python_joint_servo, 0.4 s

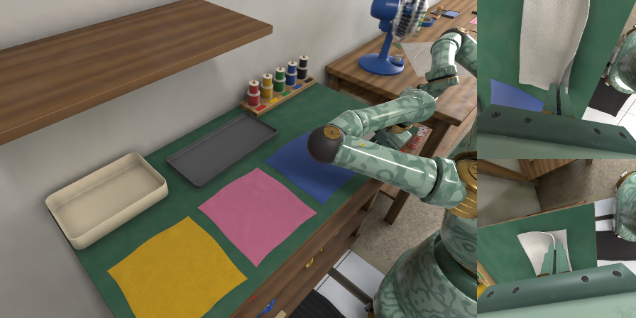R joints 125 28 -87 138 -134 116 -19, 440 -81 825, 33 0 -94, -94 0 -33, 2. L joints 119 31 -82 142 125 -123 62, 435 99 821, 35 -1 -94, -94 1 -35, 4. Torso joints 91. Base. Camera 180 906 1480, 53 -49 -69, -68 -73 0
right.servo_j([2.183, 0.482, -1.517, 2.410, -2.334, 2.031, -0.332])
right.gripper.move(0.002)
left.servo_j([2.083, 0.544, -1.439, 2.480, 2.181, -2.147, 1.078])
left.gripper.move(0.004)
torso.move(0.091)
base.move(0.000, 0.000, 0.000)

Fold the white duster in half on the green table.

right.servo_j([2.189, 0.481, -1.508, 2.413, -2.324, 2.036, -0.331])
right.gripper.move(0.024)
left.servo_j([2.095, 0.545, -1.435, 2.483, 2.194, -2.144, 1.081])
left.gripper.move(0.024)
